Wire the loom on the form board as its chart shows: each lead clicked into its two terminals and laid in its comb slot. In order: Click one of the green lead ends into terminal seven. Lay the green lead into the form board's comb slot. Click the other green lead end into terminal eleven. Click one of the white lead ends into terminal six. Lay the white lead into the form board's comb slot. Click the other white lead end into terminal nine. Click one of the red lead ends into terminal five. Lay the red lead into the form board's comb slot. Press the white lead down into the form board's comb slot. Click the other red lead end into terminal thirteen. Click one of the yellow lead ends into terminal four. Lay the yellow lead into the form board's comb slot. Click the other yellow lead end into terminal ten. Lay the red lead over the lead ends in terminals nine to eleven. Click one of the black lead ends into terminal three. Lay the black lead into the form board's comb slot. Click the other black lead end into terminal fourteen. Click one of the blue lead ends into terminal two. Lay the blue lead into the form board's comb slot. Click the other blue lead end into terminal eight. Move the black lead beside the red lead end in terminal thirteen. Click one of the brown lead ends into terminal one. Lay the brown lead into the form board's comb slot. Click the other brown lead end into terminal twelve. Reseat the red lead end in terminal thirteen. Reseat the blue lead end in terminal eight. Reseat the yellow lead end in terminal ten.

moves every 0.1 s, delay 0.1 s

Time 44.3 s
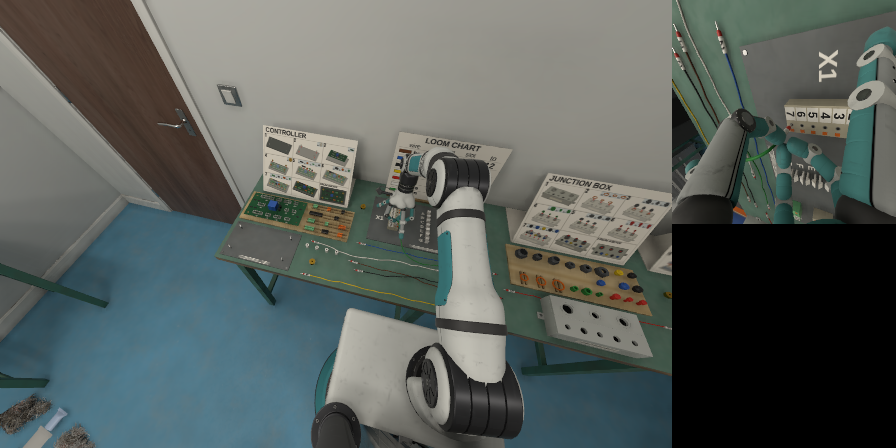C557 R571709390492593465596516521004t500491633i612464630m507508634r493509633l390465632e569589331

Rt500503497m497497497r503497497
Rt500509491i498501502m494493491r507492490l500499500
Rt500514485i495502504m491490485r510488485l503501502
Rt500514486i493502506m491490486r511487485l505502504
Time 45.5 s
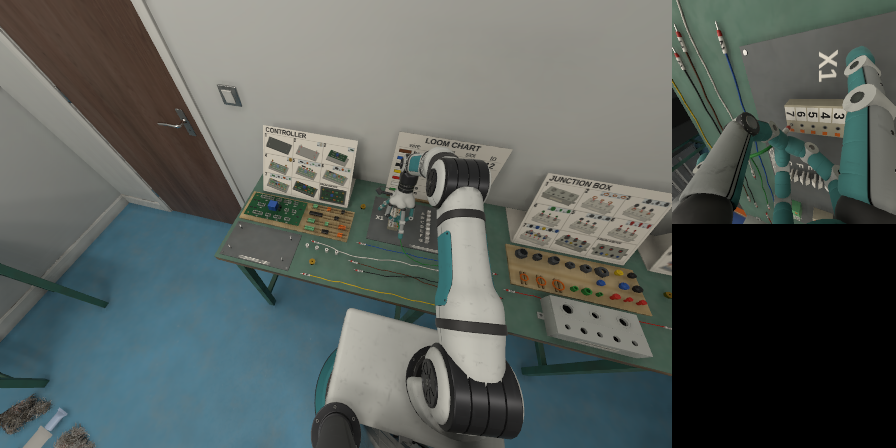C557 R571709390492593465596516521000t500495631i599468640m505504631r494505632l403469641e569589331

R501504498l504501502
R501506499i496501502l505502503
R501507498i496501502l505502503
R500504498t500510491i496501502m492491491r509492491l504501502
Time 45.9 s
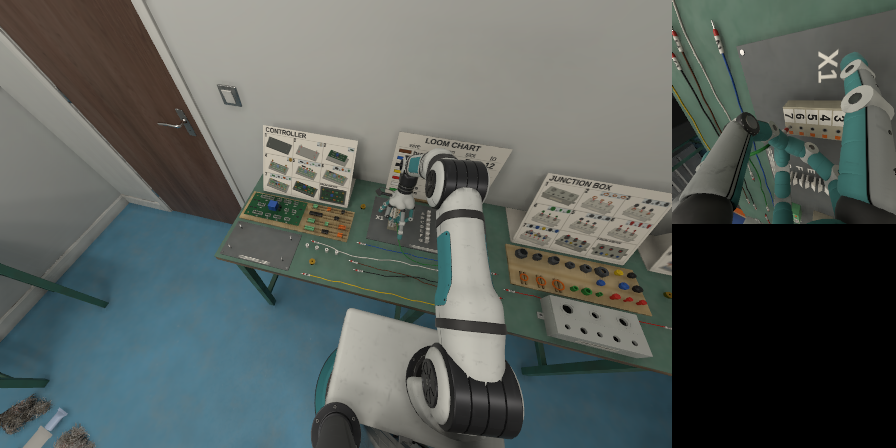C557 R571712390492593465596516521000t500495631i593470643m505504631r494505631l408470644e569590331

R500502498t500507494i495502502m494494494r507495494l504501502
R500503499t500504497i497501501m496497497r505497497l502500501
Rt500501499i502499499m497499499r503499498l497499498
R499501498i508497496r503499498l492497495
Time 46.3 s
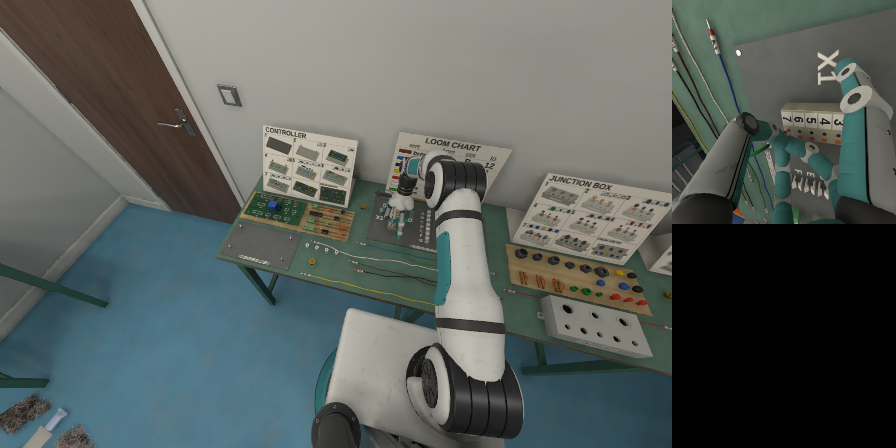C557 R571713390492593465596516521000t500495631i590471645m506505632r494506632l410471645e569591332

R499500497i511497494l489497494
R500499496i510497494l490497494
R502499496i508498495l492498495
R503499497i505498496l495498496
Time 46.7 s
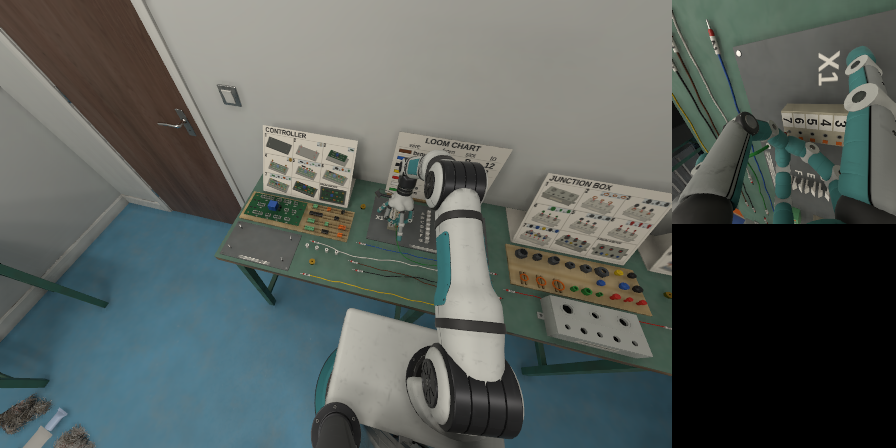C557 R571713390492593465596516521000t500494631i603467637m506505632r493507633l397467637e569591331

R502499498r504497497
R500499499t500503499
Rt500503498m496497497r504496497
Ri499500501r505496496l501500501
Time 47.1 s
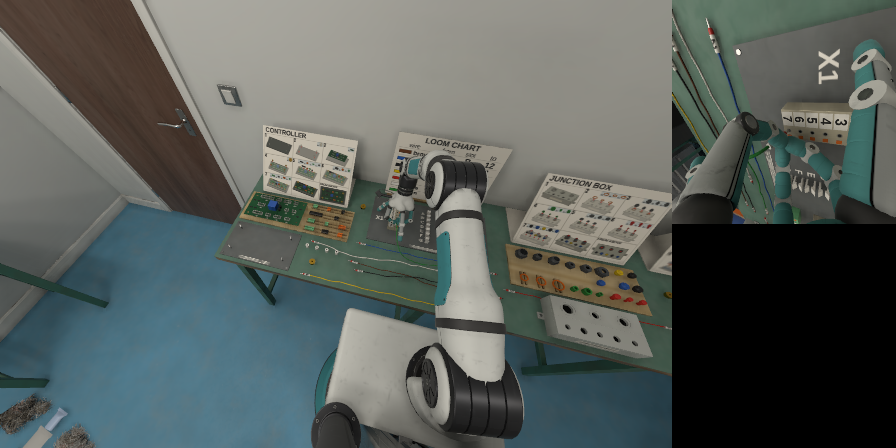C557 R571713390492593465596516521000t500495631i605466636m506505632r493507633l395466636e569591332

Rt500504497m495496496l501501501
Ri498501501r505495495l502501502
Rt500505496i498501501m495495495r506495495
R500501498i498501501l502501501
R500503498t500506495i499500501m494495494r506494494l501500500
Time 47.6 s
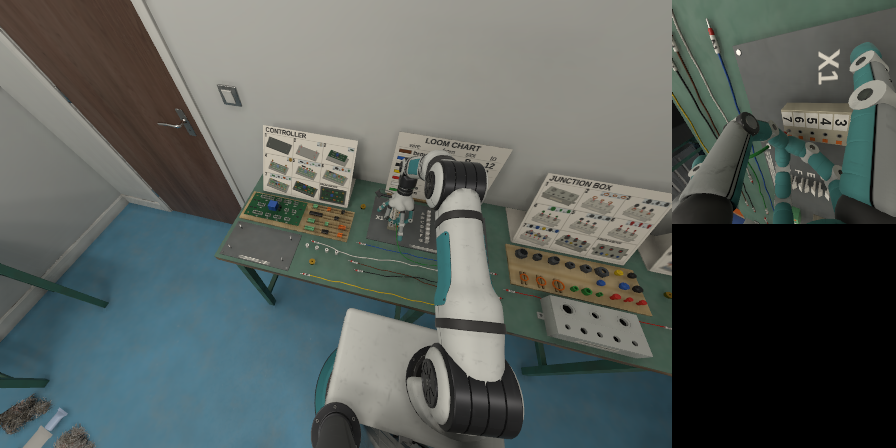C557 R571713390492593465596516521000t500495631i602467637m506505632r493506633l397467638e569591332

Ri498500501m494494494l501500501
R500502498t500507495i498501502r507493493l502501501
Rt500507494i498501502l503501502
Ri498501502m493493494l502501501
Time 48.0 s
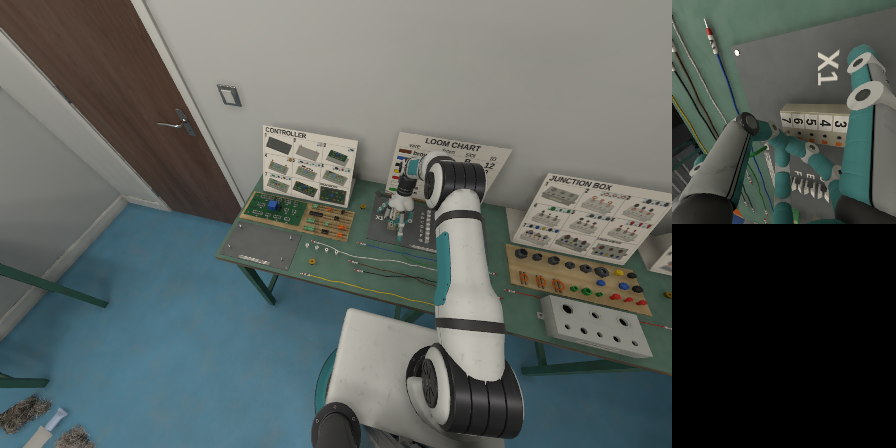C557 R571714390492593465596516521000t500495631i600468640m505505632r493506632l400468639e569592332

Rt500508493m493493493r508492492l502501501
R501500498
R501498498t500509492m493492492l502501501
R500497499i499500500m492492492r509491491l502500501
R500497499t500510491m492491491l502500501
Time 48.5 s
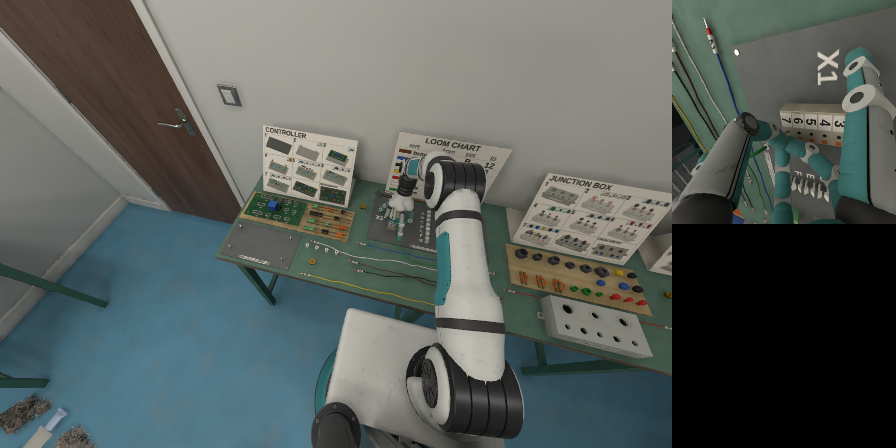C557 R571713390492593465596516521000t500495631i598468641m505505632r494506632l403469641e569591332

Rt500508493i499500501m493493493r507493492
Rt500505496i499500500m495495496r506495495l499500500
Rt500503498i501500499m496497497r504497497l497499499
Rt500502498i503499498m497498498r503498497l496499498
